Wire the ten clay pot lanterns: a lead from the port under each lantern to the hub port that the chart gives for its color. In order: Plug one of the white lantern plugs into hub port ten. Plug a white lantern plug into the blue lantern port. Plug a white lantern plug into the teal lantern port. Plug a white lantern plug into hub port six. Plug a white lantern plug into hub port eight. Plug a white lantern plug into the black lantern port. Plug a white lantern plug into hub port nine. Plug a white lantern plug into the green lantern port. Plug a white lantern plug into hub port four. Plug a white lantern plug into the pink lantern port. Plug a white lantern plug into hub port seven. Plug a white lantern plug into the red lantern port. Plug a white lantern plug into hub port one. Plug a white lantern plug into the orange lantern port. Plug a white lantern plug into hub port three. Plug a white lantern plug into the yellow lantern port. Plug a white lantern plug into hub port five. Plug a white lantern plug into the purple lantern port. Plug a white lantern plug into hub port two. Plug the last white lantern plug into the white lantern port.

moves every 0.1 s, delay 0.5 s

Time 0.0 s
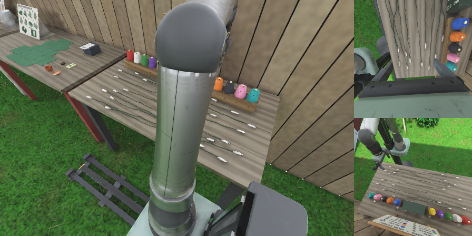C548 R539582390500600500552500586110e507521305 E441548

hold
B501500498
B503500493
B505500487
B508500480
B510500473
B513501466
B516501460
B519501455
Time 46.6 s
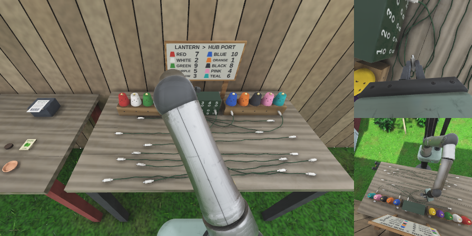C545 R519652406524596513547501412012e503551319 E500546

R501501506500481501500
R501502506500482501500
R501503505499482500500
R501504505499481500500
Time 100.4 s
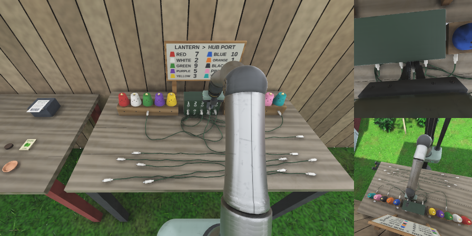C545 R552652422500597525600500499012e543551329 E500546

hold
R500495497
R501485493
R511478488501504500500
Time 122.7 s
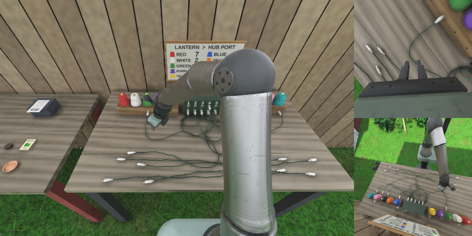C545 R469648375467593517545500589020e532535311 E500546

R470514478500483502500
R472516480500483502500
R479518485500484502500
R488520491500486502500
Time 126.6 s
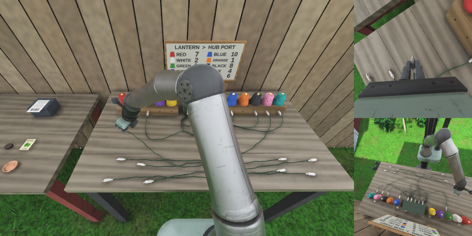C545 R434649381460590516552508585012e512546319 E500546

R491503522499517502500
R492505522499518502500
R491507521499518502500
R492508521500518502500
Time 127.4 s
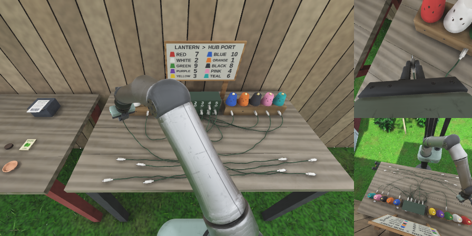C545 R426651399468590530586515548012e494557319 E500546

R494517519500516502500
R497518516500513502500
R498516512500508501500
R500509507500504500500
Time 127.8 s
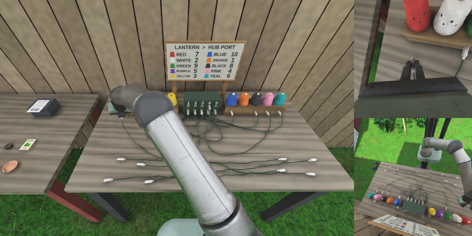C545 R422655410475589538596518520012e485567320 E500546

hold
R500500500
hold
hold
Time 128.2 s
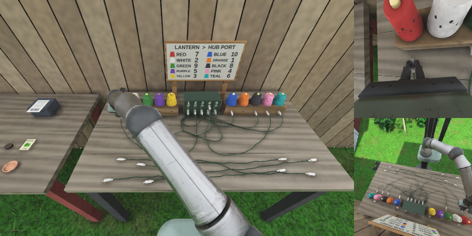C545 R421662416480589542598521502012e479579322 E500546

hold
hold
R501500501
hold
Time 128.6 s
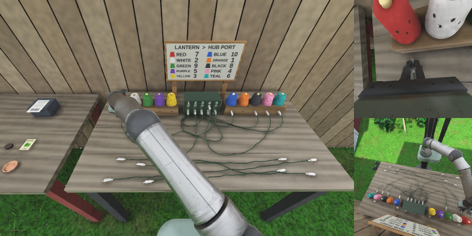C545 R421664417481589542598521500012e479580322 E500546

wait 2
R499499505
R499499510
R499500510
R500500507500500501500
R500500507
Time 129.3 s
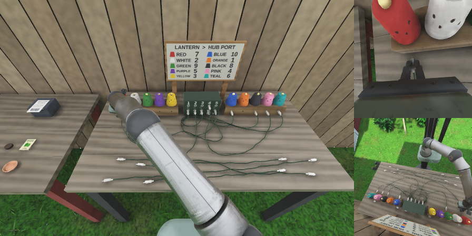C545 R421664418481589542598521500012e479580322 E500546

R500500509
R500500510
R500500511
R499500511
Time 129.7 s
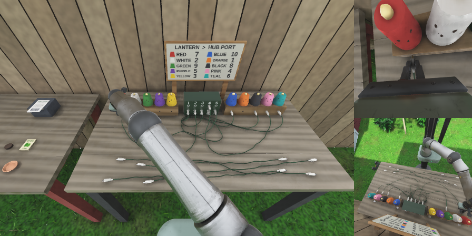C545 R421663421481589542598521500012e480584325 E500546

hold
R500500505
R500500502
R500500500
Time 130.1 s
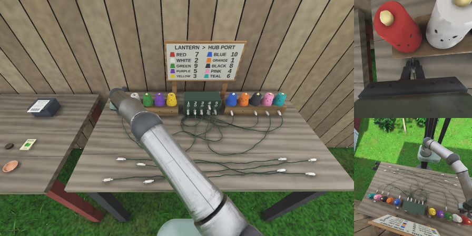C545 R421663423481589541598521499012e480588327 E500546

R500500499
hold
hold
R500500499500500500511
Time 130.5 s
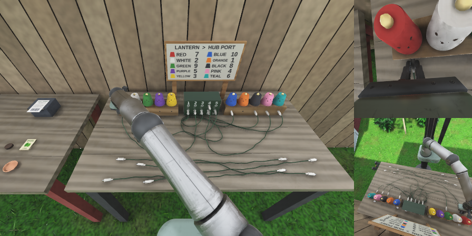C545 R421663423481589541598521500011e480587326 E500546

hold
hold
hold
hold
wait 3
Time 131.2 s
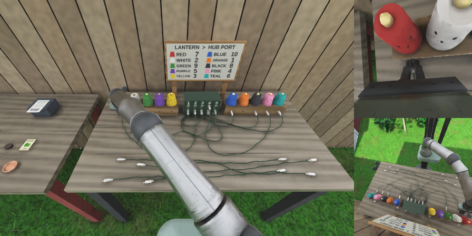C545 R421664423481588542598521500012e480586326 E500546

R500498499
R502491493
R504483486500499499500
R505479478499493499500
R505481472498487498500
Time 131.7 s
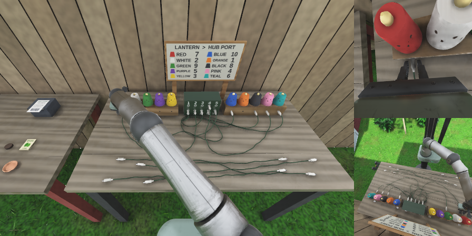C545 R421664423481589542598521500023e480586326 E500546

R506483470499484497500
R504487469499483497500
R505490470498483497500
R505491471498483497500
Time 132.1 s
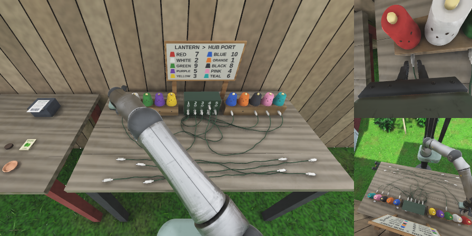C545 R422657417479589541598521504023e482575322 E500546

R504493470498483497500
R504495470499483497500
R505496471499482497500
R505497471499482497500
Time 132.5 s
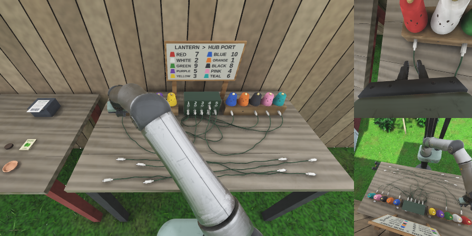C545 R424651403474590534594517528023e488561317 E500546

R505499471499483497500
R504500470499483497497
R505501471500483497497
R505503471500483497500
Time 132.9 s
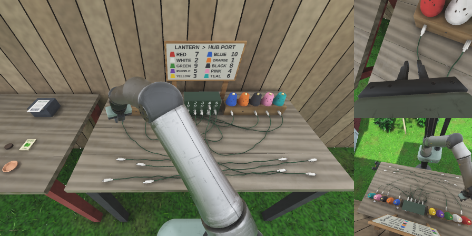C545 R426648389470592524582513555023e495552315 E500546

R504504471500483497500
R504506472501482497500e505493494
R504507472501482497500
R505509472501483497500
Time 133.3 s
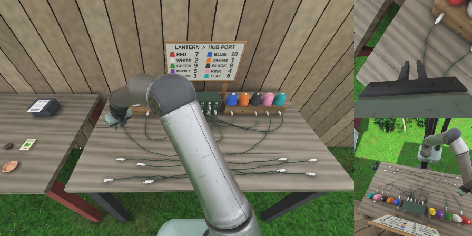C545 R428649376469594516566509575020e501546313 E500546

R505510473501483497500
R504512473501483497500
R504514474501483497500
R504515477501483498500
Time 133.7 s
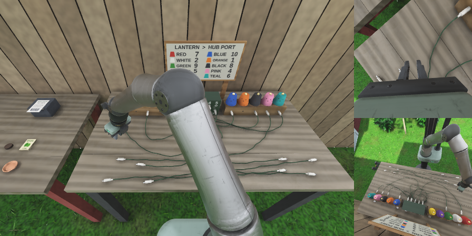C545 R430651364469595509546506588020e504543311 E500546

R503518484502485498500
R501519491502488498500
R500512496501493499500
hold
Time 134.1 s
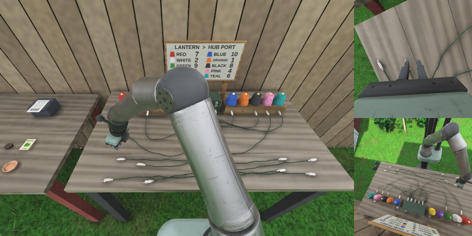C545 R432656353472596504522503598020e505542310 E500546

hold
hold
R500510501500499500500
R501519501
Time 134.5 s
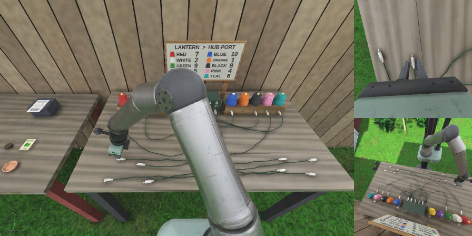C545 R432663348474596501504500600020e504545313 E500546

R501521501
R500516499
R500509500500500500500
R500503500
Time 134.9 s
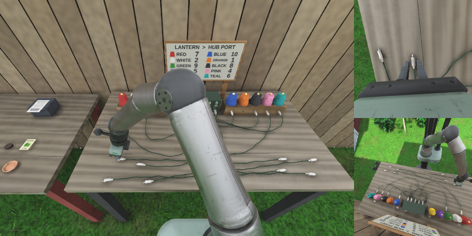C545 R432666348474596501503500600020e504545314 E500546

R500500500
R500500500500500500481
R500500500
hold
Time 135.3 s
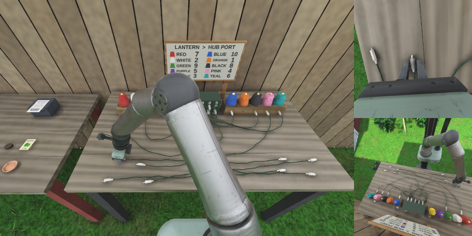C545 R433672348474597501503500600020e502549316 E500546

hold
R500498500
R500488500
R503476502500501500500
